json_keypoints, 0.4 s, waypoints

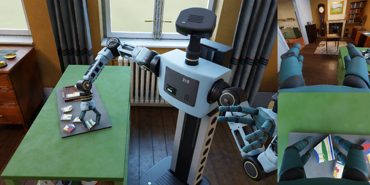R 411 -361 804, 14 40 -91, 95 -31 0, 52, tips 19 -34 131, 19 34 131, -19 34 131, -19 -34 131. L 361 372 1241, 85 -52 -7, -52 -85 -7, 112, tips 19 66 131, 19 -66 131, -19 -66 131, -19 66 131. Base. Camera 872 533 1644, -57 -62 -54, -75 67 2
{"right": {"points": [395.1, -408.7, 912.2, 377.3, -349.3, 803.4, 445.3, -371.8, 803.6], "thumb": [18.6, -34.1, 131.3], "index": [18.6, 33.7, 131.3], "middle": [-18.6, 34.4, 131.3], "ring": [-18.6, -34.5, 131.3]}, "left": {"points": [258.7, 434.3, 1249.6, 326.6, 316.1, 1236.8, 395.3, 428.1, 1245.4], "thumb": [18.6, 66.1, 131.0], "index": [18.6, -66.1, 131.0], "middle": [-18.6, -66.1, 131.0], "ring": [-18.6, 66.2, 131.0]}, "base": [0.0, 0.0, 0.000]}

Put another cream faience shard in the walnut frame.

{"right": {"points": [394.0, -410.4, 926.4, 381.6, -352.2, 817.6, 440.3, -372.8, 817.8], "thumb": [18.6, -31.0, 130.3], "index": [18.6, 28.5, 130.3], "middle": [-18.6, 27.8, 130.4], "ring": [-18.6, -27.8, 130.4]}, "left": {"points": [258.6, 434.3, 1249.7, 326.5, 316.1, 1236.8, 395.2, 428.1, 1245.5]}}
